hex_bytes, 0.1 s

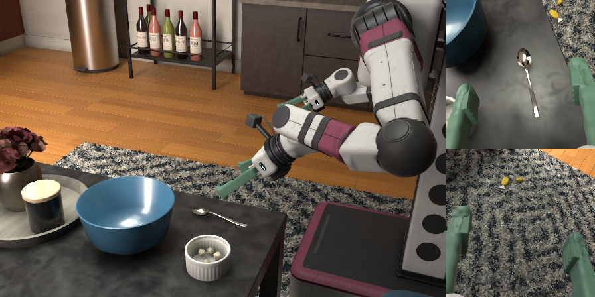R 195 633 1494, -86 50 -6, -6 3 100, 100. L 25 551 943, -67 67 30, 41 0 91, 100. Camera 1119, 0 45 89, 100 0 0

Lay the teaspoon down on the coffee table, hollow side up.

done
